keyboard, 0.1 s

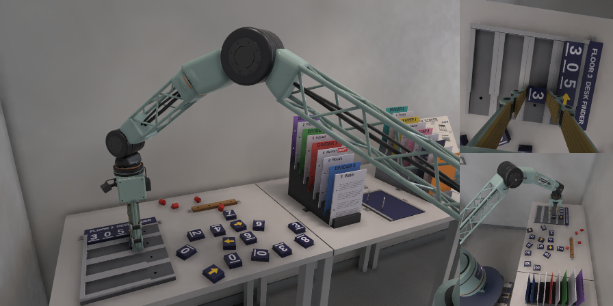R -314 595 890, 0 100 0, -38 0 92, 59. Base. Camera 639, 0 31 95, 100 0 0

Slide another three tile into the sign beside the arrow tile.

> d2 r6 e1
